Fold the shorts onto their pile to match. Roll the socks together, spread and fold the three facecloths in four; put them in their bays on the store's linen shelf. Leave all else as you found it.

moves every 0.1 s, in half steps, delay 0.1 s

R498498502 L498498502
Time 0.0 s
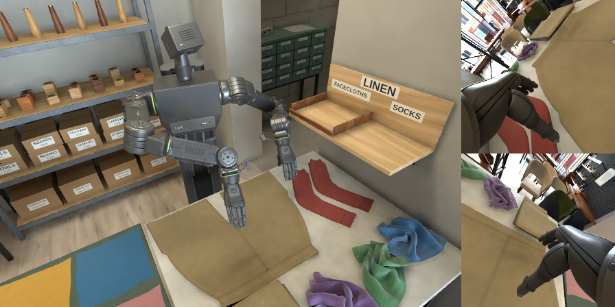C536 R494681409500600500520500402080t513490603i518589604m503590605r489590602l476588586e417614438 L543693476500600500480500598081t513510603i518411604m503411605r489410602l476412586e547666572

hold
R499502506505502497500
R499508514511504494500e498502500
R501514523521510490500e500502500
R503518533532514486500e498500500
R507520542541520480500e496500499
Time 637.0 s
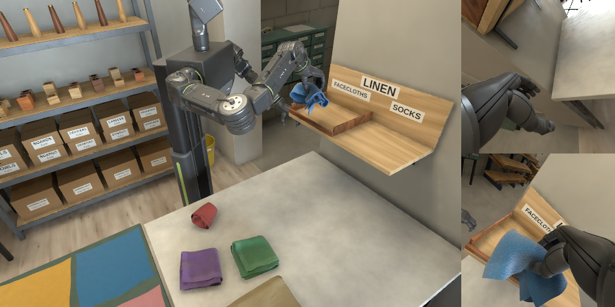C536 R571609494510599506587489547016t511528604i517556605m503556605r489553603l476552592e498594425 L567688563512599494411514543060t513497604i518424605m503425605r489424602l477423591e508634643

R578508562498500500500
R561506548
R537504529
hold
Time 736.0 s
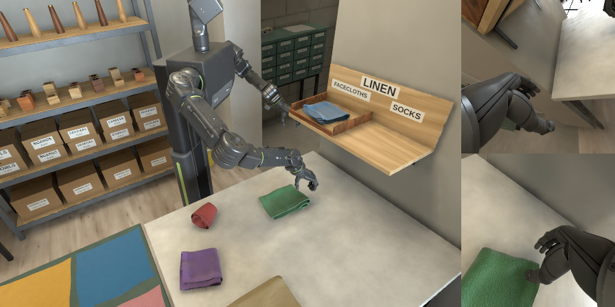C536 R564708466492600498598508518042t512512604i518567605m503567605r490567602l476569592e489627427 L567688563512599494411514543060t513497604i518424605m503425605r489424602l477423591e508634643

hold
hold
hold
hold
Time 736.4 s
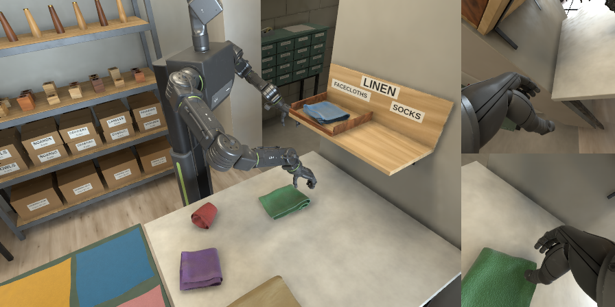C536 R563705466496600499598504518042t512512604i518567605m503567605r490567602l476569592e485627424 L567688563512599494411514543060t513497604i518424605m503425605r489424602l477423591e508634643

R482498496501496496500
R465498490501494494500
R442500483502490492500
R429500478502486490500
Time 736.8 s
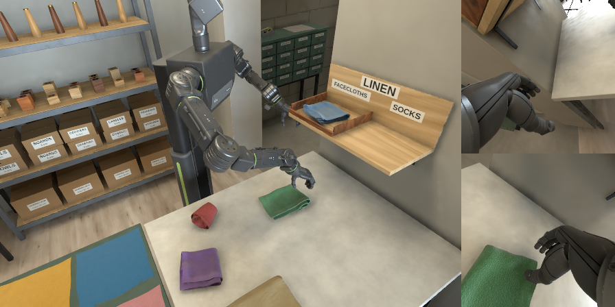C536 R559705465498600499598502521042t512512604i518567605m503567605r490567602l476569592e481627422 L567688563512599494411514543060t513497604i518424605m503425605r489424602l477423591e508634643

R419502476505484489500
R417502476505484487500
R417504476505484489500
R419506476505486489500
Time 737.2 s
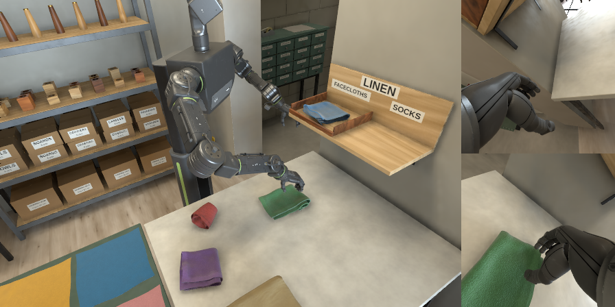C536 R546706461505600502595494529042t512512604i518567605m503567605r490567602l476569592e468626416 L567688563512599494411514543060t513497604i518424605m503425605r489424602l477423591e508634643

R419510476504486491500
R419514478504488491500
R419520478504488491500
R421526479504488491500
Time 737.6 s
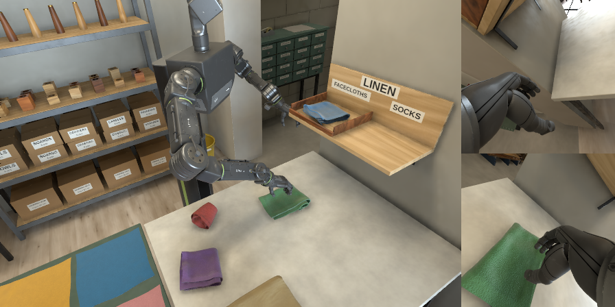C536 R536707458510599504593489535042t512512604i518567605m503567605r490567602l476569592e459625414 L567688563512599494411514543060t513497604i518424605m503425605r489424602l477423591e508634643

R432524481504488493500
R448520485501490494500
R467512491501494496500
hold
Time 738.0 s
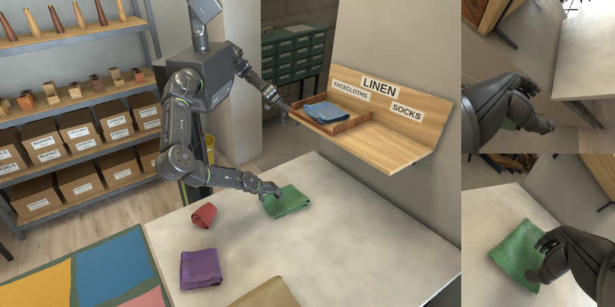C536 R525711455514599506590484541042t512512604i518567605m503567605r490567602l476569592e447625413 L567688563512599494411514543060t513497604i518424605m503425605r489424602l477423591e508634643

hold
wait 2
R500506500
R500512500
R500520500
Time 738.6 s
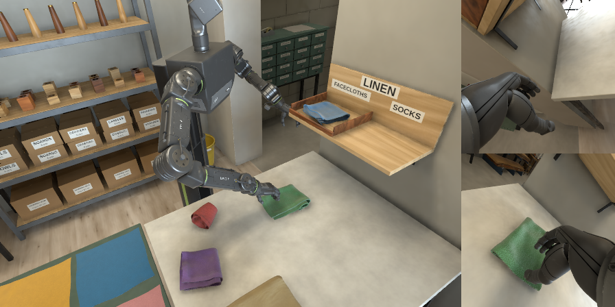C536 R524712454514599507590484541042t512512604i518567605m503567605r490567602l476569592e447626414 L567688563512599494411514543060t513497604i518424605m503425605r489424602l477423591e508634643

R500526502
R498528502500502500500
R498530502
R498530500
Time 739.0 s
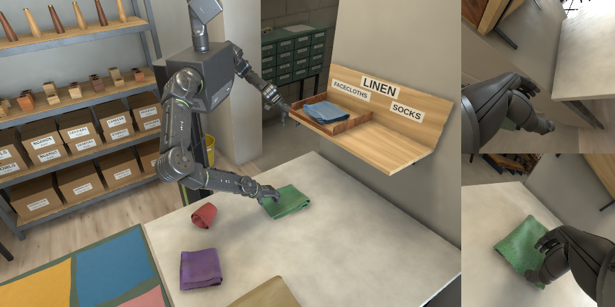C536 R525716454514599507590484541042t512512604i518567605m503567605r490567602l476569592e447629415 L567688563512599494411514543060t513497604i518424605m503425605r489424602l477423591e508634643

R500530500
R500526502
R500520502
hold
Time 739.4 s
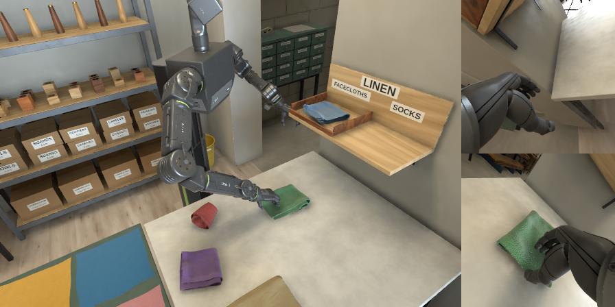C536 R525721454514599507590484540042t512512604i518567605m503567605r490567602l476569592e448633417 L567688563512599494411514543060t513497604i518424605m503425605r489424602l477423591e508634643

hold
hold
R498500500
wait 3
R498502502
R500504502
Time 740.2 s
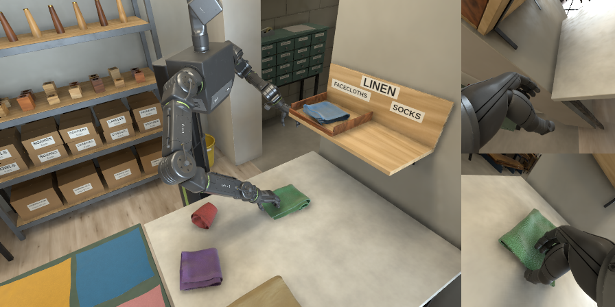C536 R525722454514599506590484540042t512512604i518567605m503567605r490567602l476569592e448633417 L567688563512599494411514543060t513497604i518424605m503425605r489424602l477423591e508634643

R500504502
R500504500
R498504500
R498506500
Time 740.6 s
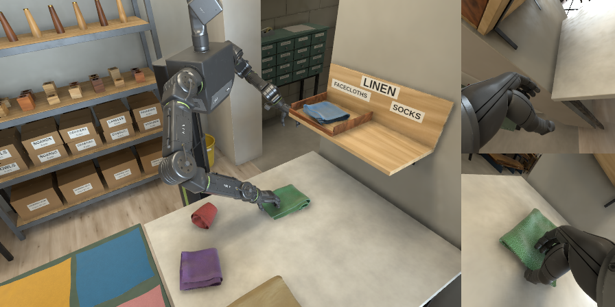C536 R525723455514599506590484540042t512512604i518567605m503567605r490567602l476569592e448634417 L567688563512599494411514543060t513497604i518424605m503425605r489424602l477423591e508634643

hold
R500506502t500499501
hold
hold
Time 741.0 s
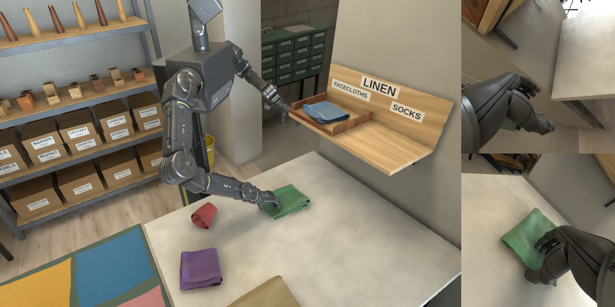C536 R525723455514599506590484540042t512512604i518567605m503567605r490567602l476569592e449634418 L567688563512599494411514543060t513497604i518424605m503425605r489424602l477423591e508634643

Rt501499501
hold
hold
Rt501502500i500499500r500495500l500496499
R500504500503500497500t501507499i499497500m500498500r500494500l500494499
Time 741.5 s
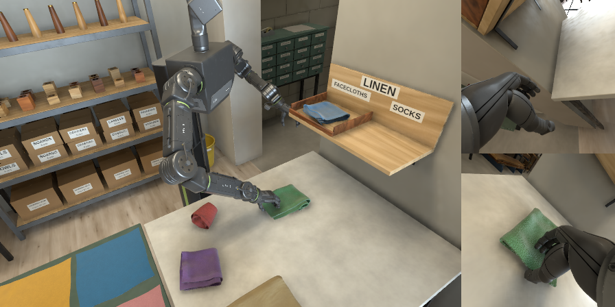C536 R525723455514599506590485541042t512512605i518567605m503567605r490566602l477568592e449633417 L567688563512599494411514543060t513497604i518424605m503425605r489424602l477423591e508634643

R500504500503500495500t502511499i499494500m500497500
R502502500504500493500t502511499
R502502500504500491500t501509499i500495500m500496500r500497500l500497500
R502500500504500491500t501507498i500495499m500495499r500496500l500496500
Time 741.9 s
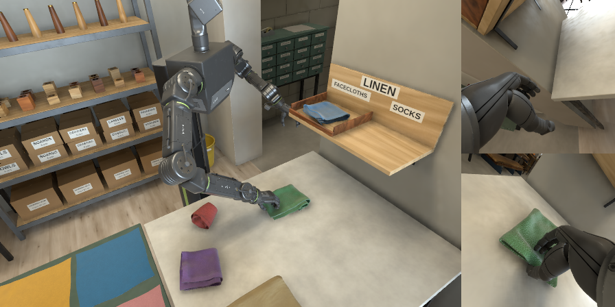C536 R525723455516598508590482540027t513522604i517561605m503564605r490561602l476563591e447635418 L567688563512599494411514543060t513497604i518424605m503425605r489424602l477423591e508634643

R500502502504500493500t500506499i500495499m500495499r500495500l501495500
R500502502504500493500i500495499r500496500
R502502500502500492500t500503500m500497500l500497500
R502504502502500492500t500503500i500496500m500497500r500497500
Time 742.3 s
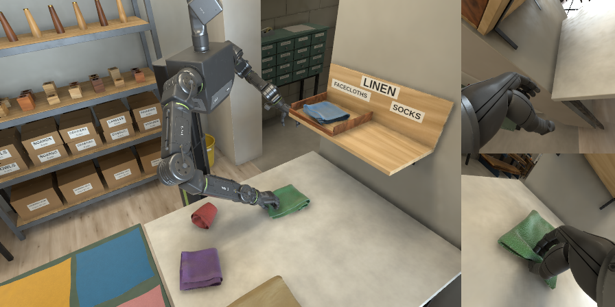C536 R526723455521597510589477540018t513528603i517557604m503559604r490556602l477558591e445637420 L567688563512599494411514543060t513497604i518424605m503425605r489424602l477423591e508634643

R502504502502500492500m500497500l500498500
R502506502504500493500t500503499i500497500m500497500r500498500l500497500
R502504502504500493500t500503499i500497499m500497500r500498500
R502504500504500493500i500497499r500498500l500497500
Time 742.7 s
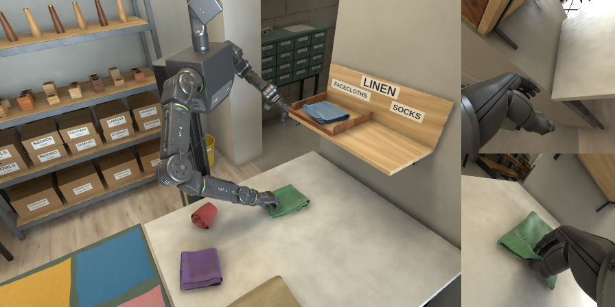C536 R526724455524596511588473540012t513530602i517554605m503557604r490554602l477555591e444639421 L567688563512599494411514543060t513497604i518424605m503425605r489424602l477423591e508634643

Rt500502500m500498500r500498500
R502502502
Ri500498500
R502502502t500502500i500497500m500498500r500499500
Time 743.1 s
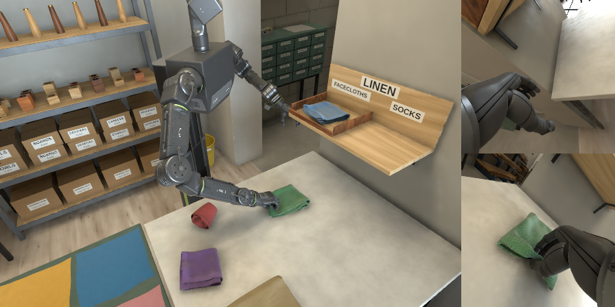C536 R527724455527596512587471539010t513531602i517553604m503555604r490551602l477553591e443640422 L567688563512599494411514543060t513497604i518424605m503425605r489424602l477423591e508634643

Rl500499500
R502504500t500503500i500497500m500498500r500498500
Ri500497499l500498500
Rt500504499i500497499m500498500r500498500
Ri500496499m500498500l500498500
hold
R498502500
Rt501504499m500498500r500498500
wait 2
R500490502499500504500i500496499m500498499l500499500
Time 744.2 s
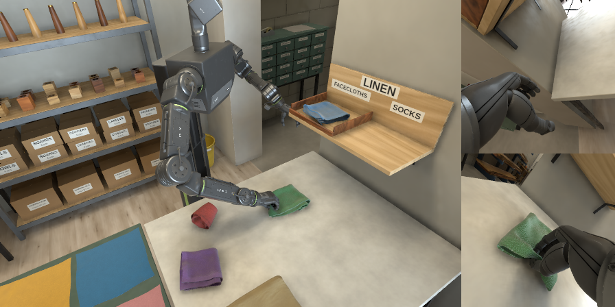C536 R527724456527596512587470539006t513532603i518551604m503552605r490548602l477550591e443640422 L567688563512599494411514543060t513497604i518424605m503425605r489424602l477423591e508634643

R503474503497500505500
R509454504495500511500
R514438503495500513500t500505499
R516430503495500513500m500498500
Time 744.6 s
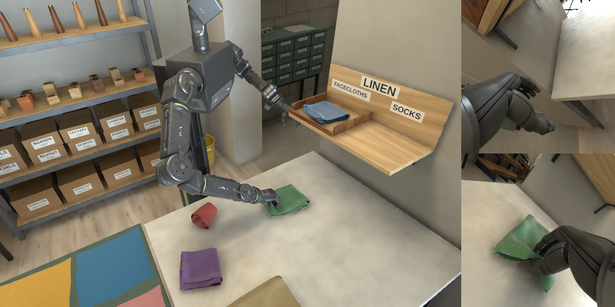C536 R529718456523597510588475540005t513533603i518550604m503551604r490547602l477549591e446635418 L567688563512599494411514543060t513497604i518424605m503425605r489424602l477423591e508634643

R516428503496500509500r500499500
R519428506497500505500i500496499l500499500
R521428507499500504500t500505498m500497499r500498500
R525428508499500504500i500495499
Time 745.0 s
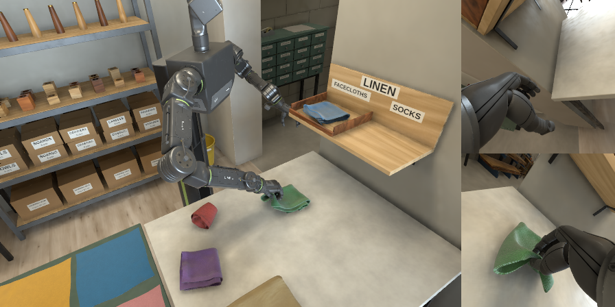C536 R531707457518598508589480540004t513534603i518550605m503551605r490547602l477548591e450626413 L567688563512599494411514543060t513497604i518424605m503425605r489424602l477423591e508634643

R525430506
R527430506l500499500
R527430506500502502500
R527430508500502502500
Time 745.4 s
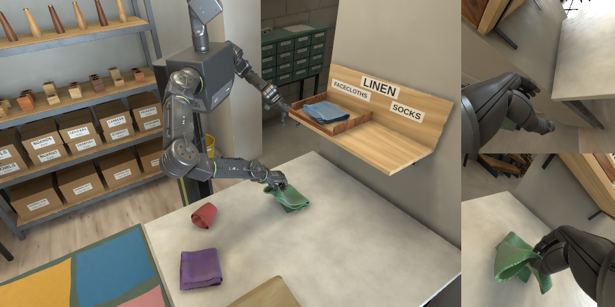C536 R535697457517598508590481540003t513533603i518549605m503550605r490546602l477547591e453620411 L567688563512599494411514543060t513497604i518424605m503425605r489424602l477423591e508634643

R527430508
R525430506
R527428506500500502500
R525428506500502502500e522454493
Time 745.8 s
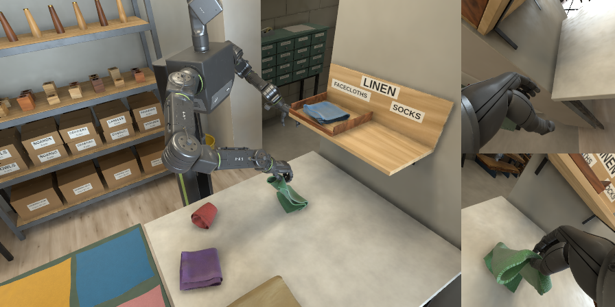C536 R540684458516598507590482539003t513533603i518549605m503550605r490546602l477547591e457612409 L567688563512599494411514543060t513497604i518424605m503425605r489424602l477423591e508634643

R526428504
R524428503
R522428503
R520428502
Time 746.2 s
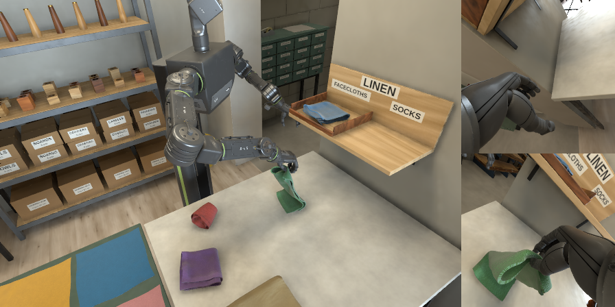C536 R545673459515599507591483538003t513533603i518549605m503550605r490546602l477547591e460605408 L567688563512599494411514543060t513497604i518424605m503425605r489424602l477423591e508634643

R516428501500502500500
R510428500
R506426499
R504424501
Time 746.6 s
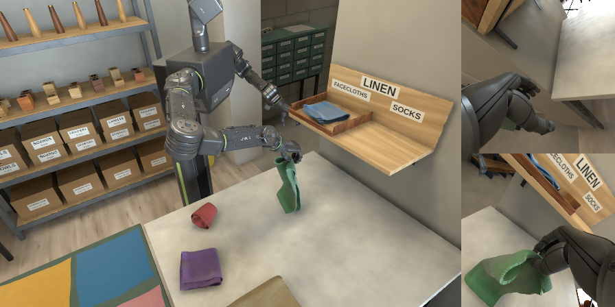C536 R547663459515599507591483538003t513533603i518549605m503550605r490546602l477547591e460600408 L567688563512599494411514543060t513497604i518424605m503425605r489424602l477423591e508634643

R504426501e497462497
R502436500e496466501
R500452500e496470499
R498470500e496482499
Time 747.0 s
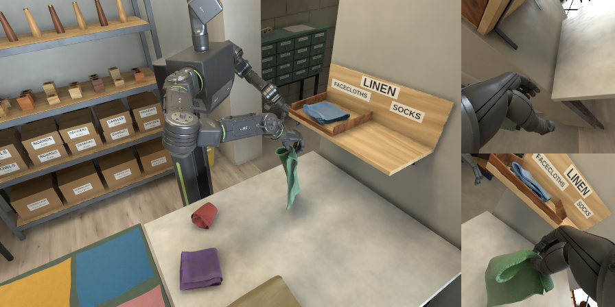C536 R548652459515599507591483538003t513533603i518549605m503550604r490546602l477547591e459595408 L567688563512599494411514543060t513497604i518424605m503425605r489424602l477423591e508634643

hold
hold
hold
hold
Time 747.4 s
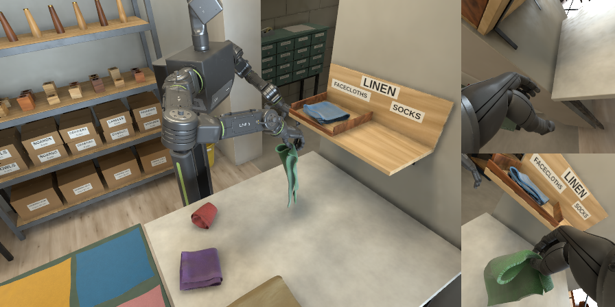C536 R548649459515599507591483538003t513533603i518549605m503550604r490546602l477547591e459592408 L567688563512599494411514543060t513497604i518424605m503425605r489424602l477423591e508634643

hold
hold
hold
hold
